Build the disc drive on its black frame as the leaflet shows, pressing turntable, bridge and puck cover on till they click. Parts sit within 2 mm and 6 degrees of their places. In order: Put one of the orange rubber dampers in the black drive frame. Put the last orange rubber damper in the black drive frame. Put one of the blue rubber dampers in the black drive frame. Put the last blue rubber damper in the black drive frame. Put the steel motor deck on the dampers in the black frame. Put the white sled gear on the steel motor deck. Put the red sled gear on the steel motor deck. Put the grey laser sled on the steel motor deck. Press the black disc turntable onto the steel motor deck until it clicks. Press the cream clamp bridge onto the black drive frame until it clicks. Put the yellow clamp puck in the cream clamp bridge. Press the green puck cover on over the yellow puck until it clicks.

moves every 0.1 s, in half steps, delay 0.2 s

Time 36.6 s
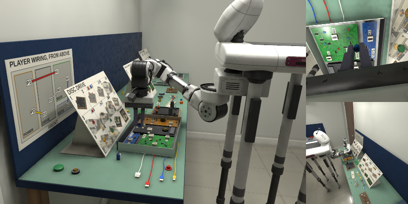C518 R489601477499600499400499506014e511557565

R552502609
R552502609e616522572
R553502606e642500564
R553500606e656496553
R554500608e660502536
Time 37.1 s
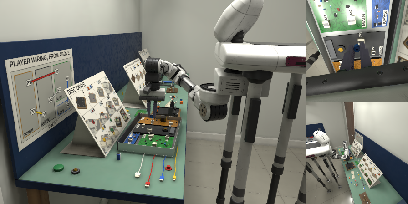C518 R502601505499600499400499506014e539563585

R551500607e666504523
R551500607e671496504
R551500607502500499500e663500491
R553500606e655498474
R553502606e647496460
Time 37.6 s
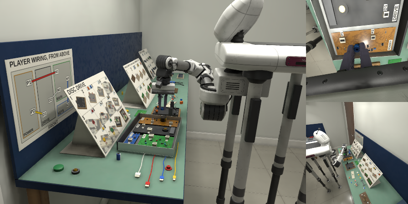C518 R515601532499600499400499506014e581564590

R551502607e634494452
R550506605e612506453
R548514602e579550476
R544524592e543600502
R530538566e518600510
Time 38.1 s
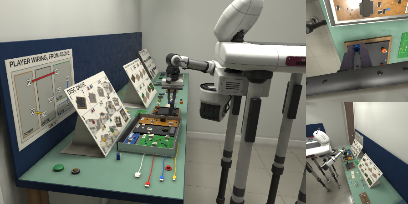C518 R528602559500600499400500506014e613568580

R516550537e503584510
R506548513e501558506
R499538503
R500520500
R500508500
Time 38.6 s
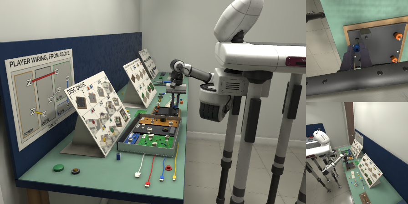C518 R532613568500600500400500506014e615587582

hold
hold
R499502498
R497504499
R498508501
R500510500e496522505
